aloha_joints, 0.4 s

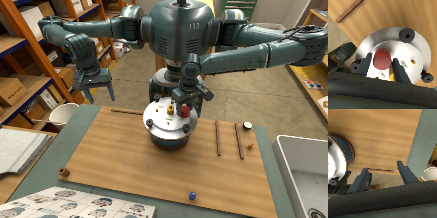R joints 102 64 -91 119 -81 96 37, 387 -260 265, 1 1 -100, 32 -95 0, 70. L joints 107 28 -106 121 -80 75 -47, 341 63 204, -1 0 -100, 68 -74 0, 50. Torso joints 480. Base. Camera 774 51 676, -67 -12 -74, -16 99 -1
[1.871, 0.480, -1.853, 2.113, -1.405, 1.314, -0.826, 0.45, 1.779, 1.109, -1.580, 2.077, -1.405, 1.672, 0.647, 0.64, 0.480, 0.000, 0.000, 0.000]

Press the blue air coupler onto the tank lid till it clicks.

[1.938, 0.491, -1.774, 2.018, -1.281, 1.422, -0.936, 0.26, 1.779, 1.108, -1.581, 2.076, -1.405, 1.672, 0.646, 0.64, 0.480, 0.000, 0.000, 0.000]
